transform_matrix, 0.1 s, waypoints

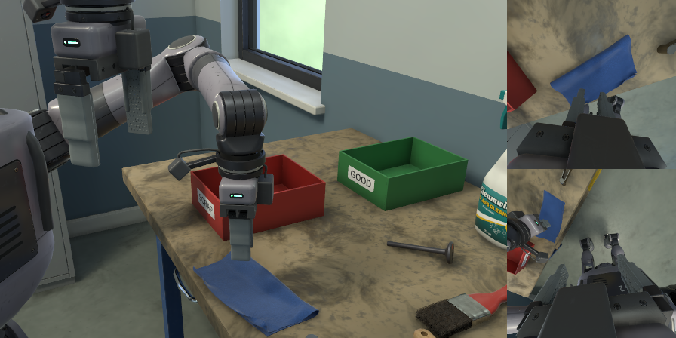R 337 57 304, 0 0 -100, 0 -100 0, 94. L 417 233 80, 1 0 -100, 23 -97 0, 26. Camera 644 -379 485, -30 87 -39, 95 32 0
right matrix: 1.000 0.000 -0.002 0.337 0.000 -1.000 0.000 0.057 -0.002 0.000 -1.000 0.304; gripper: 0.094
left matrix: 0.974 0.227 0.006 0.417 0.227 -0.974 -0.001 0.233 0.006 0.003 -1.000 0.080; gripper: 0.026

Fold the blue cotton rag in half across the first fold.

right matrix: 1.000 0.000 -0.001 0.337 0.000 -1.000 0.000 0.057 -0.001 0.000 -1.000 0.305
left matrix: 0.903 0.429 0.010 0.406 0.429 -0.903 0.000 0.250 0.009 0.004 -1.000 0.080
